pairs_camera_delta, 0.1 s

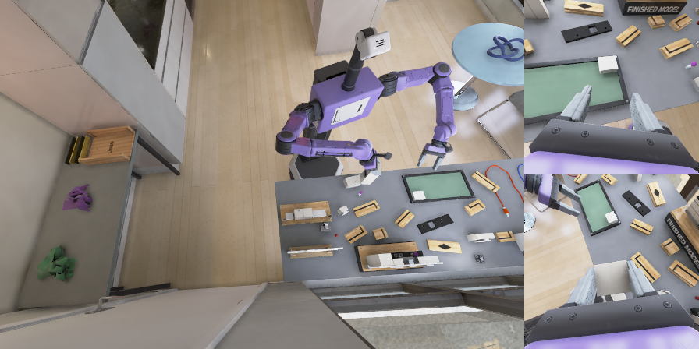R 581 -34 1099, 67 38 64, -16 91 -37, 55. L 939 -48 1237, -11 88 45, -96 -22 19, 69. Base. Camera 1347, -9 -38 -92

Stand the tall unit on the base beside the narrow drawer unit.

R: position x=-71 y=+8 z=+4 rotation rx=+1.6 ry=+4.3 rz=+10.5 grip=-10 | L: position x=+1 y=+0 z=+0 | base forward=+0 left=+0 turn_left=+0.0
